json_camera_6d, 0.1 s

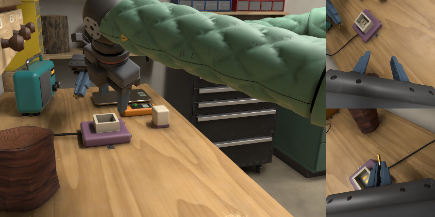R -238 -48 933, -19 86 -47, -96 -7 26, 5. L -107 -22 694, -10 61 78, 71 59 -37, 50. Camera 383, 1 -95 -31
{"right": {"position": [-0.238, -0.048, 0.933], "rotation": [-0.195, -0.501, -0.843, -0.962, -0.070, 0.264], "gripper": 0.005}, "left": {"position": [-0.107, -0.022, 0.694], "rotation": [0.695, -0.520, 0.496, 0.712, 0.594, -0.375], "gripper": 0.050}}

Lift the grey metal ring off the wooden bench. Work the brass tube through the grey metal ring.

{"right": {"position": [-0.269, -0.043, 0.968], "rotation": [-0.221, -0.424, -0.878, -0.956, -0.082, 0.280], "gripper": 0.000}, "left": {"position": [-0.106, -0.021, 0.694], "rotation": [0.696, -0.520, 0.495, 0.712, 0.595, -0.374], "gripper": 0.050}}
